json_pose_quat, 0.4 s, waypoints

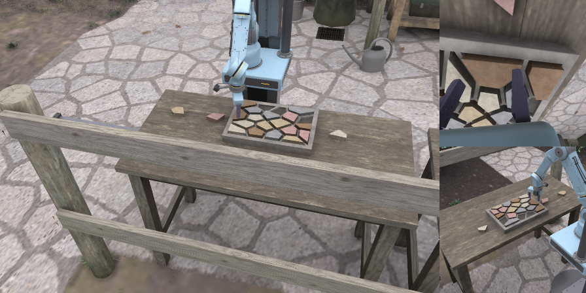R 494 67 86, -2 -5 -100, -93 -37 4, 69. Base. Camera 1856 490 1184, -68 -26 -69, -31 95 -6
{"arm": {"position": [0.494, 0.067, 0.086], "rotation": [0.026, 0.829, -0.558, 0.005], "gripper": 0.069}, "base": [0.000, 0.000, 0.000]}

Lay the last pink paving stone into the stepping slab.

{"arm": {"position": [0.508, -0.045, 0.057], "rotation": [0.002, 0.931, -0.366, -0.004]}}
